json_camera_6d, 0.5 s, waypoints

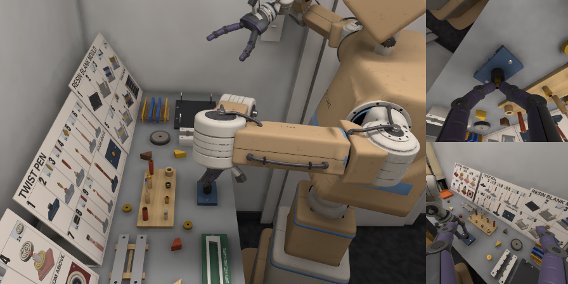R 40 -281 1005, -74 65 -18, -62 -55 56, 126, tips 0 -74 146, 0 74 147. L -13 117 1018, -31 59 74, -66 43 -62, 4, tips 0 11 146, 0 -10 146. Base. Camera 784, 7 -78 -62
{"right": {"position": [0.040, -0.281, 1.005], "rotation": [-0.267, -0.521, -0.811, -0.622, -0.550, 0.558], "gripper": 0.126, "thumb": [0.000, -0.074, 0.146], "index": [0.000, 0.074, 0.147]}, "left": {"position": [-0.013, 0.117, 1.018], "rotation": [0.681, 0.684, -0.260, -0.663, 0.426, -0.616], "gripper": 0.004, "thumb": [0.000, 0.011, 0.146], "index": [0.000, -0.010, 0.146]}, "base": [0.000, 0.000, 0.000]}

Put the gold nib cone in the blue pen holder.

{"right": {"position": [0.040, -0.281, 1.005], "rotation": [-0.268, -0.520, -0.811, -0.622, -0.550, 0.558], "gripper": 0.126, "thumb": [0.000, -0.074, 0.146], "index": [0.000, 0.074, 0.147]}, "left": {"position": [-0.014, 0.124, 1.022], "rotation": [0.681, 0.685, -0.260, -0.663, 0.426, -0.616], "gripper": 0.000, "thumb": [0.000, 0.005, 0.143], "index": [0.000, -0.001, 0.143]}, "base": [0.000, 0.000, 0.000]}
